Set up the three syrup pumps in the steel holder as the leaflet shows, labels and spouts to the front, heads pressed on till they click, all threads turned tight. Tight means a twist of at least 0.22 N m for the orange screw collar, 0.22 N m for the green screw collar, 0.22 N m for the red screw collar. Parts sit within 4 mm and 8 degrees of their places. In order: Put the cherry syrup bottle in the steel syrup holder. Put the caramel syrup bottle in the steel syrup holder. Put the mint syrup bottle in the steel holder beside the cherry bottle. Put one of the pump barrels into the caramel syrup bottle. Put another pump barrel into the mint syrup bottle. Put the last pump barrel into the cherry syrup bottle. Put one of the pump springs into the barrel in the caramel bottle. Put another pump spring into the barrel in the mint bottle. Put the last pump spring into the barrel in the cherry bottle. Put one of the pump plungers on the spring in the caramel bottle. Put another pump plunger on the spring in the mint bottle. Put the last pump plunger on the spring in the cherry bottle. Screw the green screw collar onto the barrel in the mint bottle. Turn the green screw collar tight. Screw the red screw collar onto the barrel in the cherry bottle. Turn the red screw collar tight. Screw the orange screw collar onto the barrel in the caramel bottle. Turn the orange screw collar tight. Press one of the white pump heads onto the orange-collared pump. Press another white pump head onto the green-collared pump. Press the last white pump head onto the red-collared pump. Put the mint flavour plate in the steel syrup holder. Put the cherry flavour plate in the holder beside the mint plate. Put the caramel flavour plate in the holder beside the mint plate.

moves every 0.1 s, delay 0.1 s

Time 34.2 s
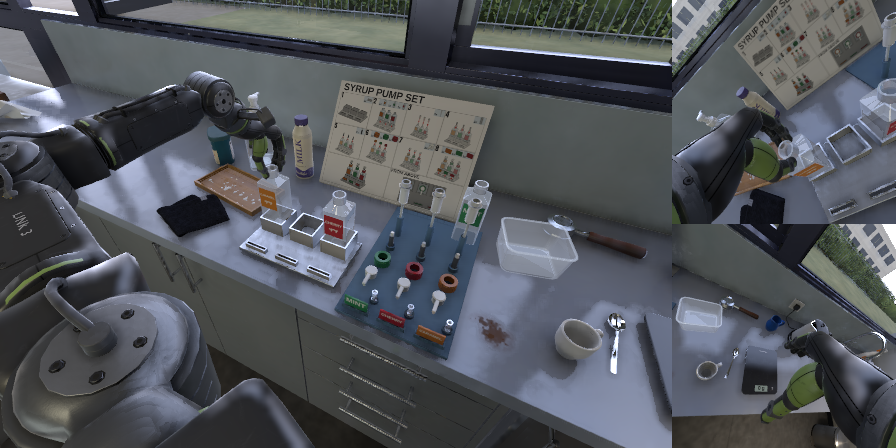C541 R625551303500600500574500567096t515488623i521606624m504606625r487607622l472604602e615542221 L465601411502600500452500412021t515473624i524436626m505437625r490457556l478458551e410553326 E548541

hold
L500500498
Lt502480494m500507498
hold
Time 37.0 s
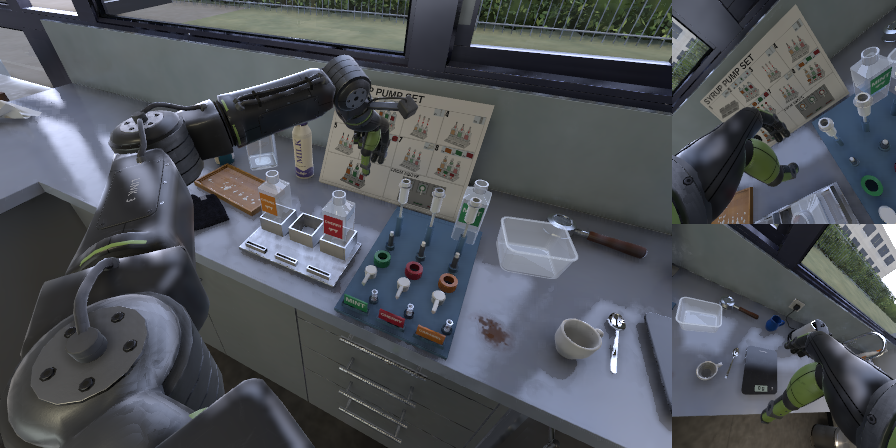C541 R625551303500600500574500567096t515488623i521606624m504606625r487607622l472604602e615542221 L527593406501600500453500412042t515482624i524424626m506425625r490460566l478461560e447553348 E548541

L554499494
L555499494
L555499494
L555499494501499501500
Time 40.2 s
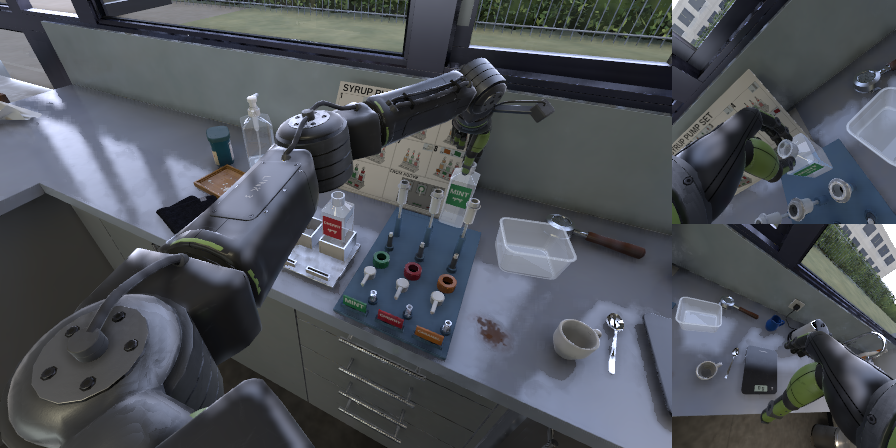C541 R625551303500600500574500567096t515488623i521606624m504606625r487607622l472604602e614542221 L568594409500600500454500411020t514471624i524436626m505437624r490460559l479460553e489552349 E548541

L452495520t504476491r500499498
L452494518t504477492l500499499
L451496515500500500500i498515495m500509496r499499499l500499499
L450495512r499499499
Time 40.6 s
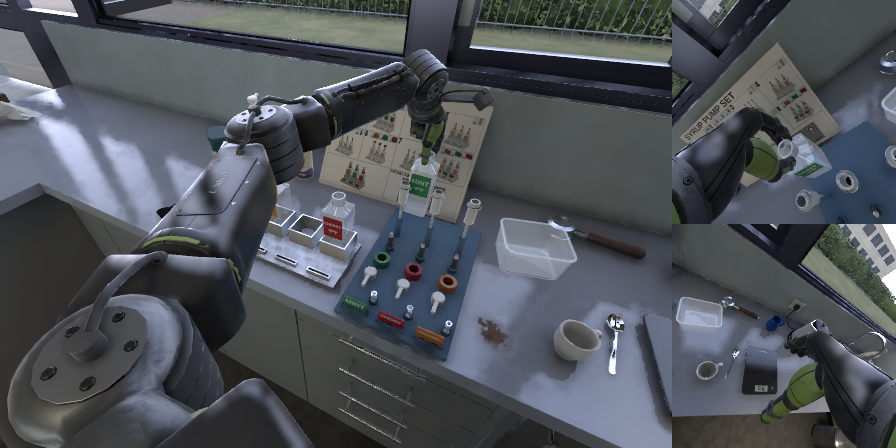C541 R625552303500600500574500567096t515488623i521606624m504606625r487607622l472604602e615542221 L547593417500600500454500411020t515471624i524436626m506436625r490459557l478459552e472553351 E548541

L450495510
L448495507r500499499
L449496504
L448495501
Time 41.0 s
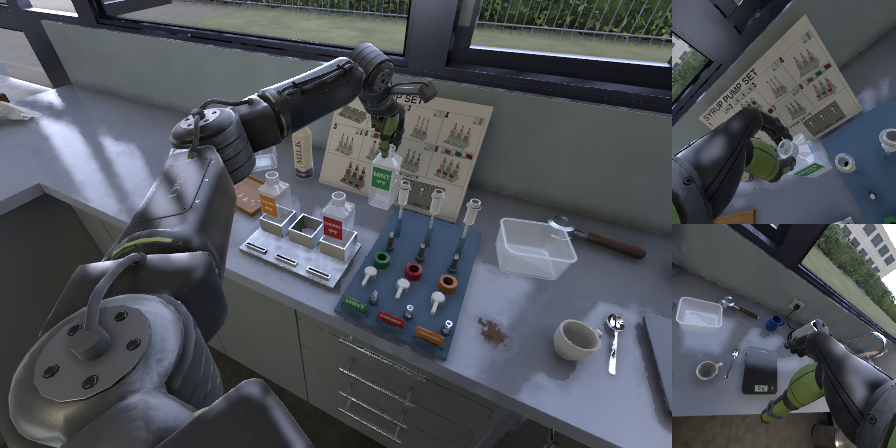C541 R625552303500600500574500567096t515488623i521606624m504606625r487607622l472604602e615542221 L525591421500600501454501411020t515471624i525436626m506437624r490458556l478458551e455554350 E548541

L449495498
L449495495
L449495491500500500500
L451497483
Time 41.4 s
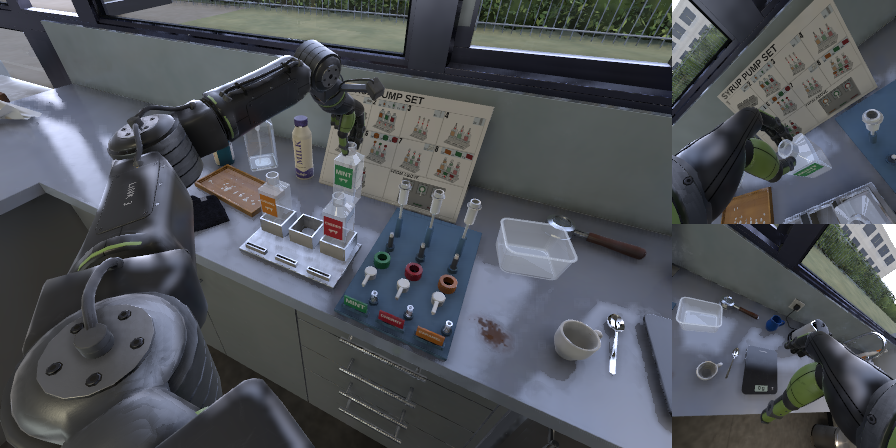C541 R625552303500600500574500567096t515488623i521606624m504606625r487607622l472604602e615542221 L503590419500600501454501411020t515471624i525436626m506437624r490457556l478458551e437554345 E548541

L456499475
L464500467500500500500
L472501462
L481502467
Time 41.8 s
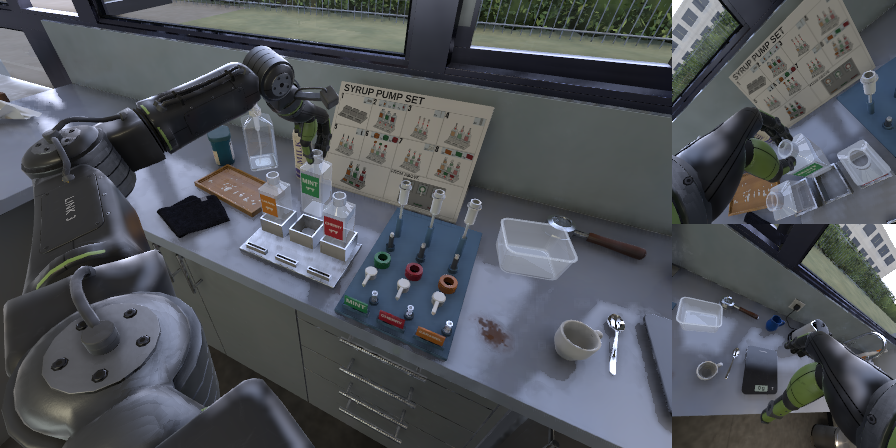C541 R625552303500600500574500567096t515488623i521606624m504606625r487607622l472604602e615542221 L487590407500600502453502411020t515471624i525436626m506437624r490457556l478458551e419554334 E548541

L488501476e482501486
L495501487e492503494
Le498502499
hold
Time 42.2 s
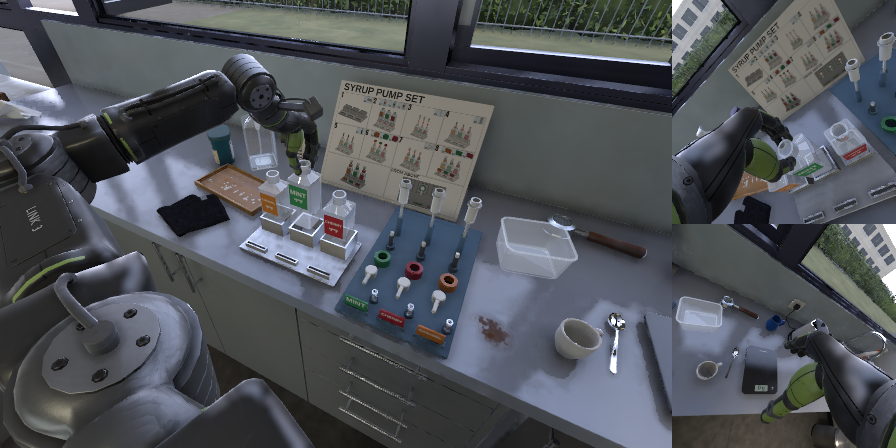C541 R625551303500600500574500567096t515488623i521606624m504606625r487607622l472604602e615542221 L484590401500600501453501411020t515471624i525436626m506437624r490457556l478458551e414553330 E548541

hold
L499504499500500499500
L498509499500500498500
L498512499
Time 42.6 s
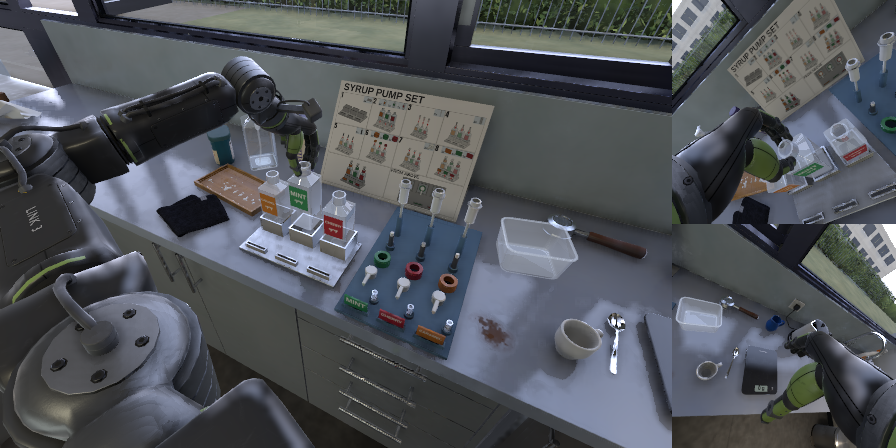C541 R625551303500600500574500567096t515488623i521606624m504606625r487607622l472604602e615542221 L484593401501600501453502411020t515471624i525436626m506437624r490457556l478458551e413553329 E548541

L499514499
L500517498
L500518498
L500514499
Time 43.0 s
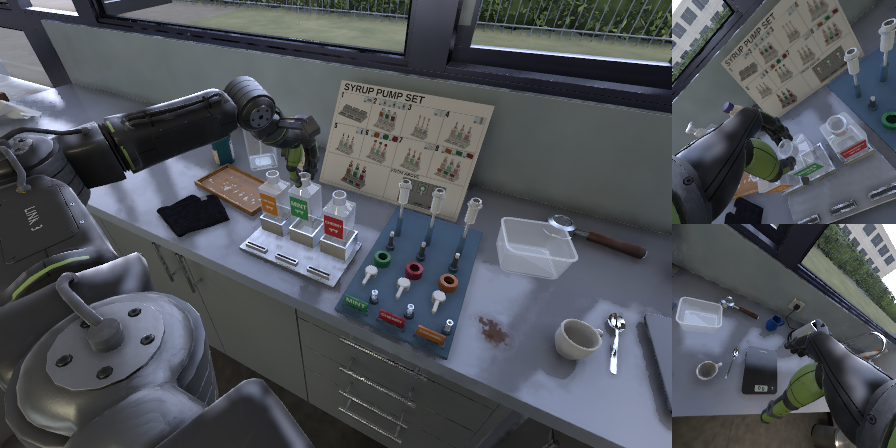C541 R625551303500600500574500567096t515488623i521606624m504606625r487607622l472604602e615542221 L484600401502600501453502412020t515471624i525436626m506437624r490457556l478458551e413553328 E548541

L500509499
L500503498
Li497516494m500508497
hold
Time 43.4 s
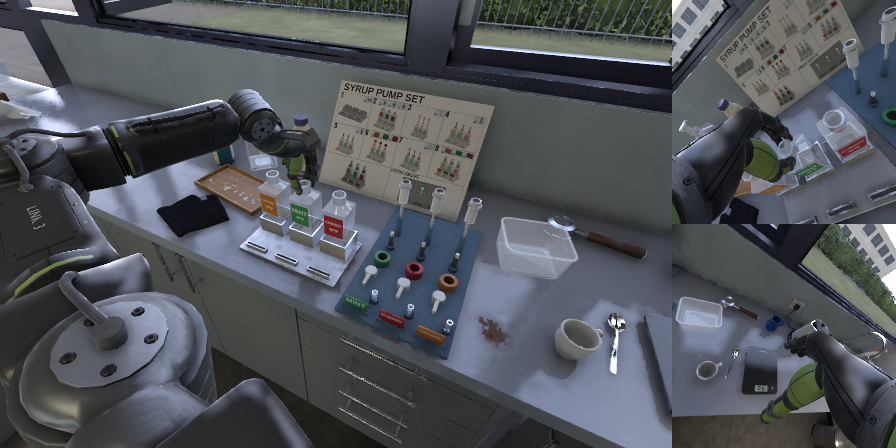C541 R625551303500600500574500567096t515488623i521606624m504606625r487607622l472604602e615542221 L484603401502600501454502411020t515471624i525436626m506437624r490457556l478458551e413553328 E548541

hold
Lt502487497i498508498m500504499
Lt500499500i500500501m500501500
Lt500502500i500498500m500498500
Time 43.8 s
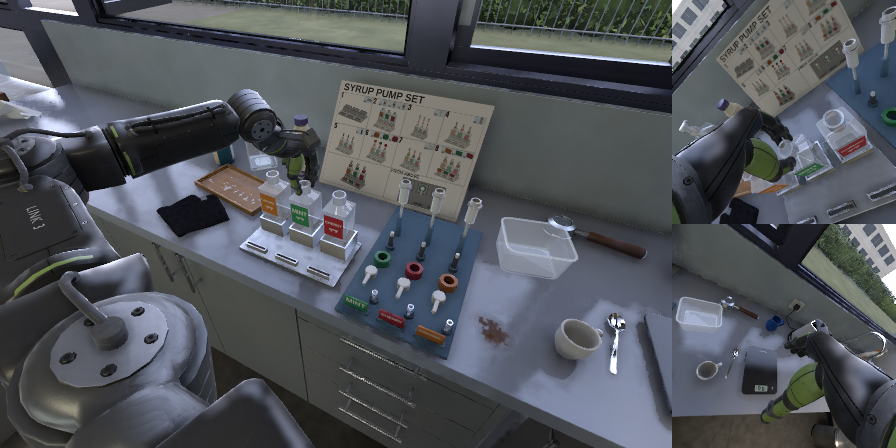C541 R625551303500600500574500567096t515488623i521606624m504606625r487607622l472604602e615542221 L484603401502600501453502411022t515473624i524435626m506436625r490457556l478458551e413553328 E548541

Lt500503500i500496500m500496500
hold
hold
Li500499500r500501502l500501501
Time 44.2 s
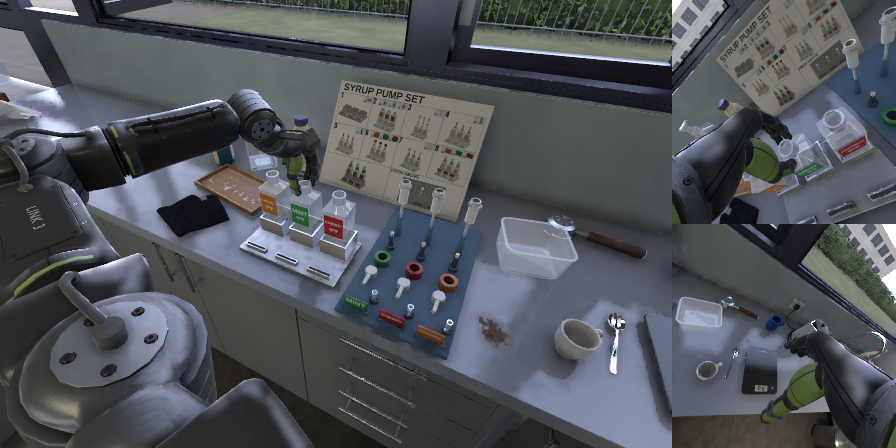C541 R625551303500600500574500567096t515488623i521606624m504606625r487607622l472604602e615542221 L484603401502600501453502411029t515475624i525431626m506432625r490457556l478458551e413553328 E548541

Lr500501504
L500493499t500505500i499495499m500495500l501502505
L500482499m500494500r500501506l501501504
L505475498
L514474499r500501505l500500502
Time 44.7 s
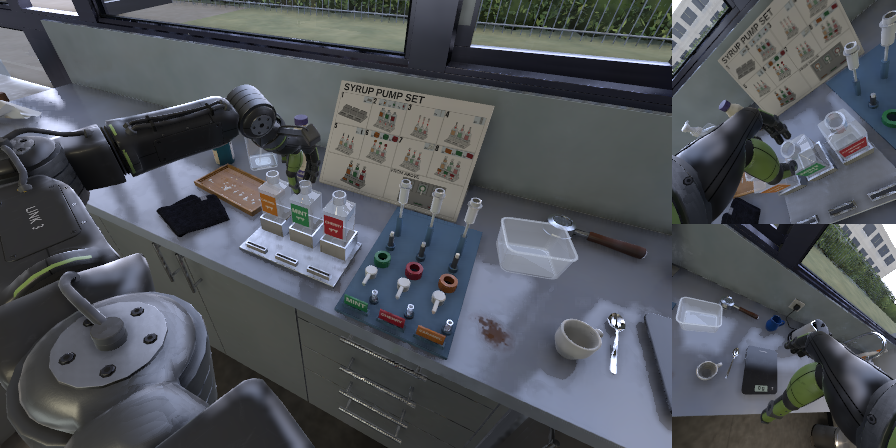C541 R625551303500600500574500567096t515488623i521606624m504606625r487607622l472604602e615542221 L484598401502600501454502411037t514479624i524427625m506427625r490459562l479460556e413553329 E548541

L528481500t501495500i500504500m500505500l500501504
L543490501500500501500m500505500
L552496501e537502528
Re500499500 L555497501t500498500i500501500e541499526
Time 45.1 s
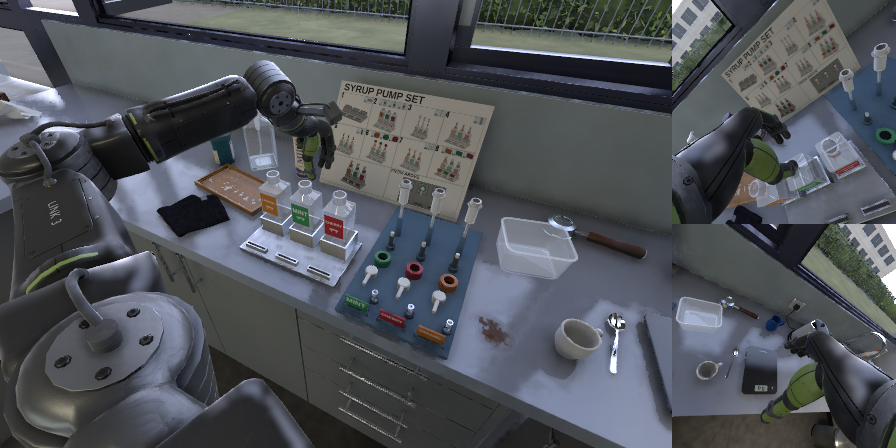C541 R625551303500600500574500567096t515488623i521606624m504606625r487607622l472604602e615542221 L498593402501600501453501412030t515476624i524430625m506431625r490460566l478461559e425554338 E548541

L554497500500500500500t500492498i500503499m500504499r500500498l501499498e543499524
L554496500500500501500t500498500i500501500m500501500r500500501l501500500e545500522
L554496500t500494499i500503500m500503499r500500499l500499499e549499519
Re499499501 L553497500t500504501i500500501m500498501r500500501l500500501e549498515
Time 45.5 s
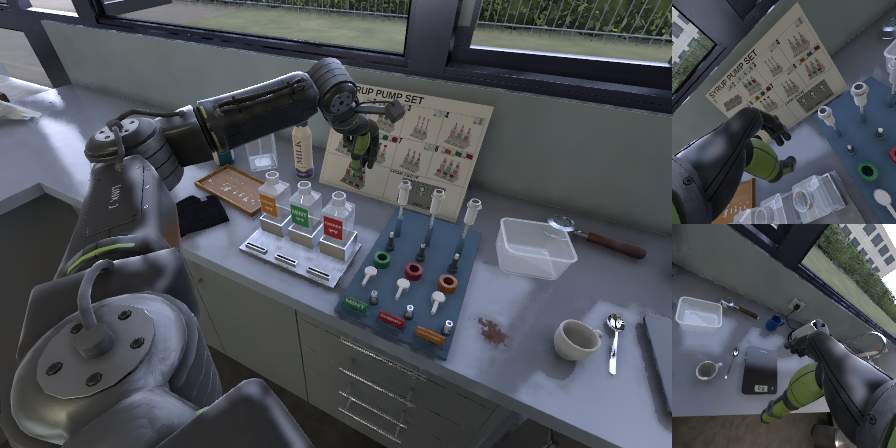C541 R625552303500600500574500567096t515488623i521606624m504606625r487607622l472604602e615542221 L521592403500600500453500412024t515471624i524432625m506433625r490460566l479461559e444554347 E548541

L546498500
L534497499
L519497499
hold
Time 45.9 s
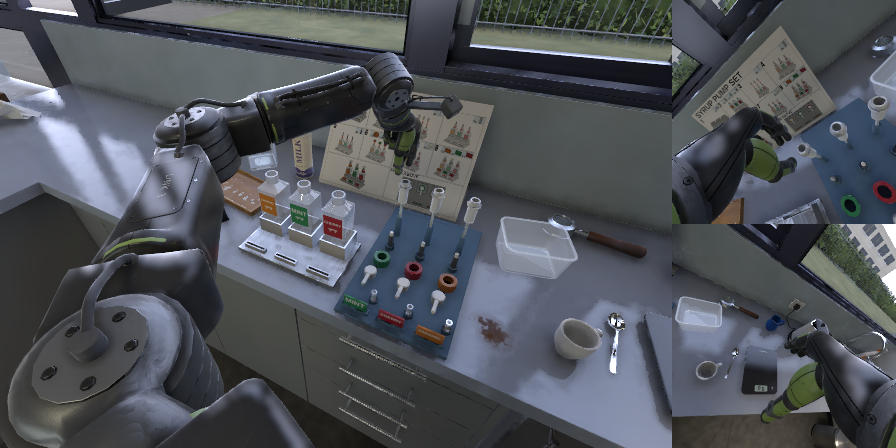C541 R625551303500600500574500567096t515488623i521606624m504606625r487607622l472604602e614541221 L539591403500600500453500412027t515474624i524432625m506431626r490460566l479461559e457553351 E548541

hold
hold
hold
L501505498
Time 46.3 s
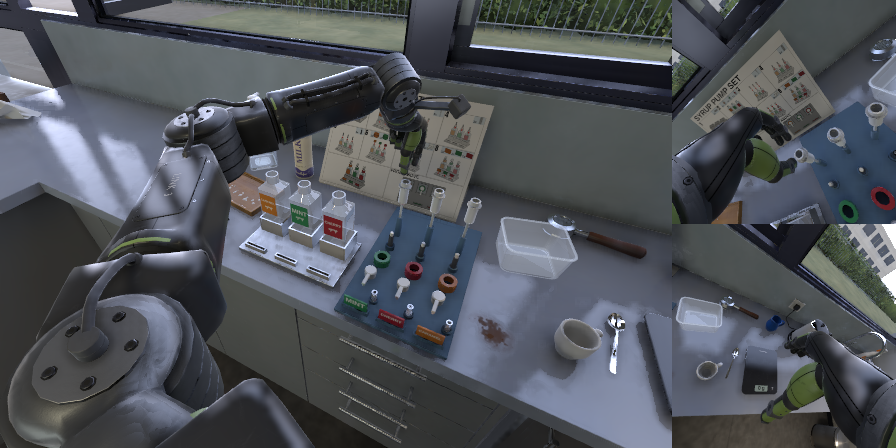C541 R625551303500600500574500567096t515488623i521606624m504606625r487607622l472604602e615541221 L540591404500600500453500412028t515474624i524432625m506431626r490460566l479461559e457553351 E548541

L501512498
L500517498
L499518498500500500500t500495500i500505500m500506500
L499516498
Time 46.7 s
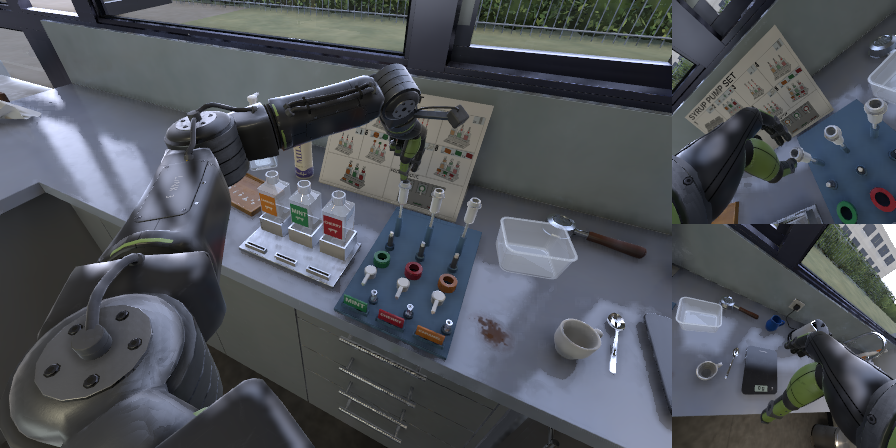C541 R625551303500600500574500567096t515488623i521606624m504606625r487607622l472604602e615541221 L540597403500600500453500412027t515474624i524432626m506432626r490460566l479461559e457556351 E548541

L500510499t500495500i500506500m500506500
L500504499t500496500i500506500m500506500
Lt500496500i500506500m500506500
Lt500499499i500501499m500501499
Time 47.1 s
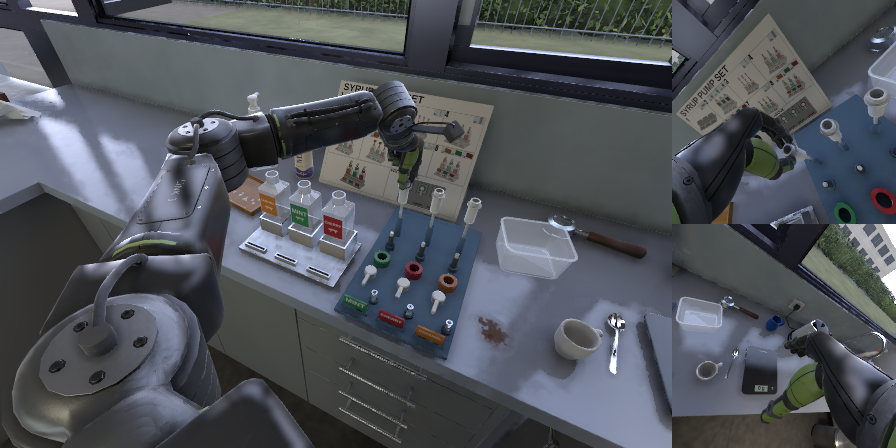C541 R625551303500600500574500567096t515488623i521606624m504606625r487607622l472604602e615541221 L540602403500600500453500412016t515470625i524439626m506439626r490460566l479461559e457557350 E548541

L500499498t501492498i499502499m500503498r500500499l500500499
Lt501485495i499505497m500506496r500500497l500500497
Lt502482494i499508497m499509496l501500497
L500497498r500500497
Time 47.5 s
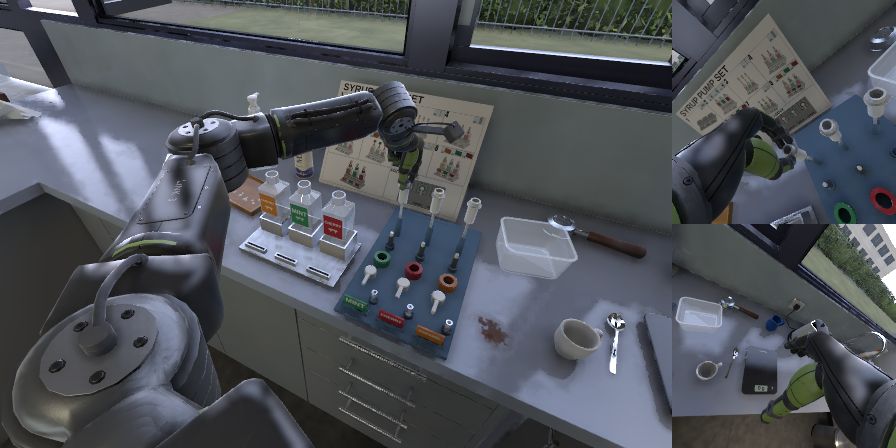C541 R625551303500600500574500567096t515488623i521606624m504606625r487607622l472604602e615541221 L540602403500600500453500412014t515468624i524440625m507438626r490460564l479461558e457557350 E548541

L500489498t501484495r500500497l501499498
L500479498i498508498m500510496l501499498
L500468498r500500497l500500498
Re499500502 L500463498r500500497l500500498e506485501
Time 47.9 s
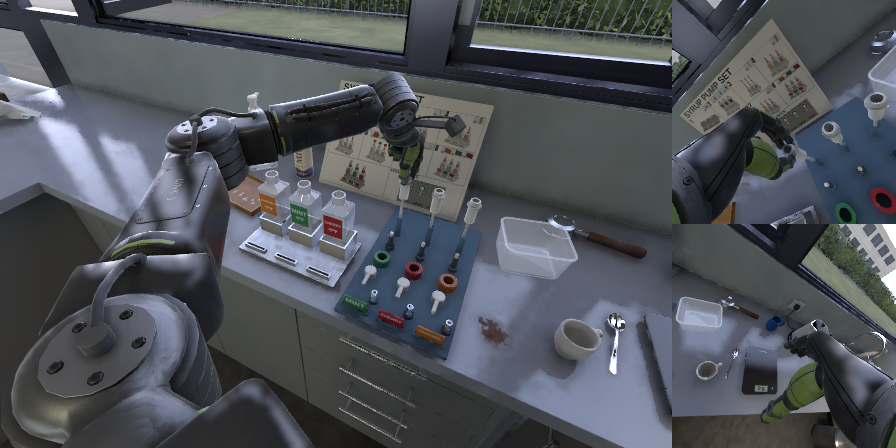C541 R625551303500600500574500567096t515488623i521606624m504606625r487607622l472604602e615541221 L540596403500600500453500412014t516468624i524440625m506439626r490460561l479460555e457555350 E548541

L500465498
L499473498r500499497l500499498
L500484498
hold
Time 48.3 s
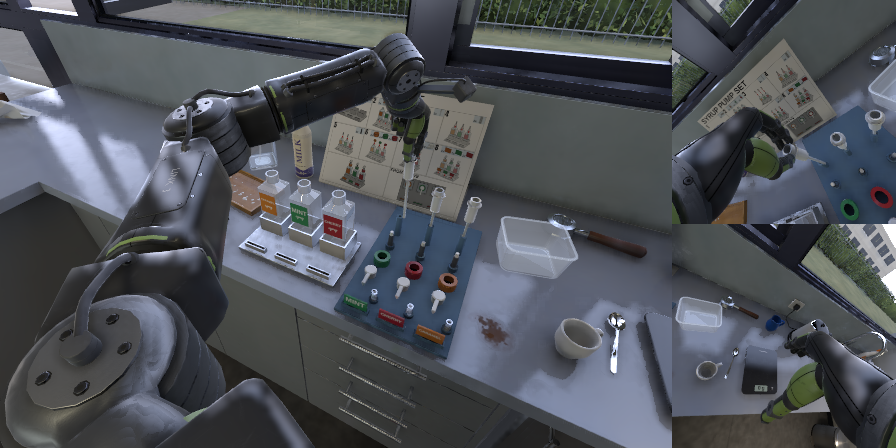C541 R625551303500600500574500567096t515488623i521606624m504606625r487607622l472604602e615541221 L540583403500600500453500412012t515467624i524439626m506441625r490459558l479460552e458550351 E548541

Lt501487496m500505497r499499499l500499499
Lt501490497i499507498m500504498
L498498498r500499499
L490494499r500498499
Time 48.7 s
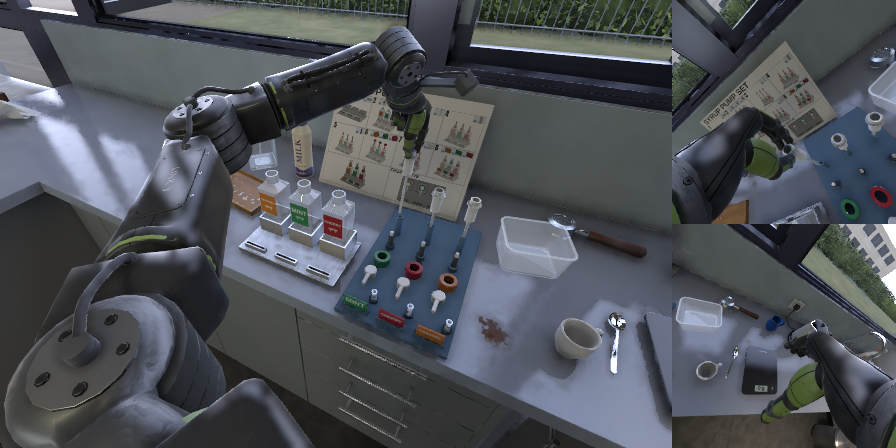C541 R625551303500600500574500567096t515488623i521606624m504606625r487607622l472604602e615541221 L540583403500600500453500412012t515468624i524439626m506441625r490458556l478459551e458550351 E548541

L479489500
L465482502
L456478503
L451475503501500500500
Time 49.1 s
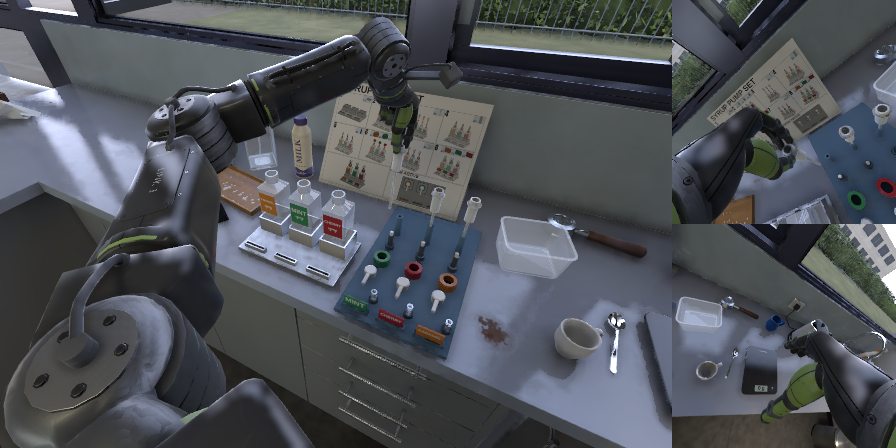C541 R625551303500600500574500567096t515488623i521606624m504606625r487607622l472604602e614541221 L529577405500600500453500412012t515468624i524440626m506441625r490457556l478458551e448549349 E548541

L451475503
L452476503
L452476503500500499500
L450477503
